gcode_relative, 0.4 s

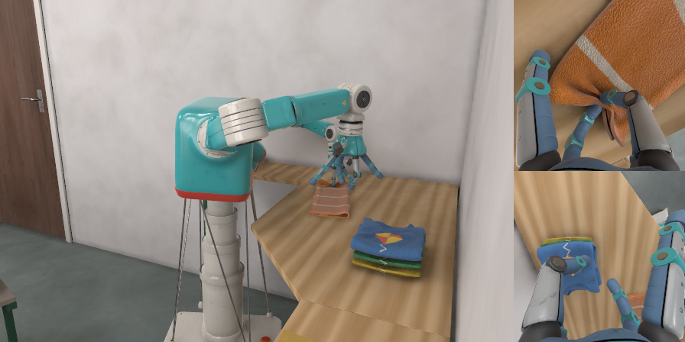R 394 -421 237, -1 0 -100, -33 94 0, 35, tips 0 -24 123, 94 0 111, 0 24 123, -95 0 110. L 439 244 16, -2 -15 -99, -13 -98 15, 2, tips 0 11 121, 80 0 120, 0 -5 117, -80 0 120. Base. Camera 240 -1456 564, -7 96 -28, 100 7 0

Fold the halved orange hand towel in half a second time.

T1 G91 G1 X0.0 Y0.0 Z0.0 A0.0 B0.0 C0.0 S34.7
T2 G91 G1 X-0.4 Y-4.8 Z-0.5 A0.0 B0.0 C0.0 S0.0
T2 M100 (thumb) 0.0 -4.0 -2.0
T2 M100 (index) -1.2 0.0 0.4
T2 M100 (middle) 0.0 3.2 -1.7
T2 M100 (ring) 2.6 0.0 0.9
